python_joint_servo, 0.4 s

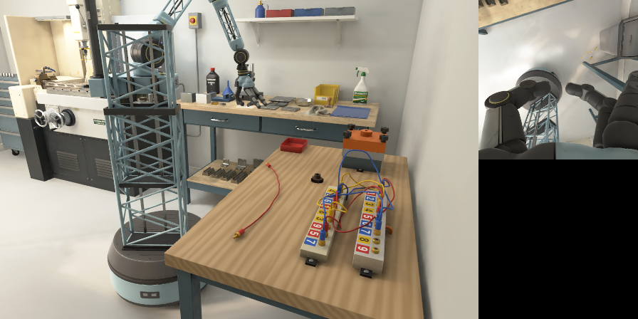R joints 48 35 -20 127 34 18 34, 284 -484 991, 2 -9 -100, -65 -76 5, 25, tips 0 -26 158, 30 125 157, 0 23 160, -30 125 157. Torso joints 651. Base. Camera -1605 -488 1350, 94 2 -35, 2 -100 0
arm.servo_j([0.833, 0.609, -0.344, 2.212, 0.601, 0.311, 0.599])
arm.gripper.move(0.025)
arm.move_thumb(0.000, -0.026, 0.158)
arm.move_index(0.030, 0.125, 0.157)
arm.move_middle(0.000, 0.023, 0.160)
arm.move_ring(-0.030, 0.125, 0.157)
torso.move(0.651)
base.move(0.000, 0.000, 0.000)

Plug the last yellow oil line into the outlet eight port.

arm.servo_j([0.832, 0.660, -0.378, 2.138, 0.436, 0.390, 0.460])
arm.move_thumb(0.000, -0.025, 0.158)
arm.move_index(0.030, 0.124, 0.158)
arm.move_ring(-0.030, 0.124, 0.157)
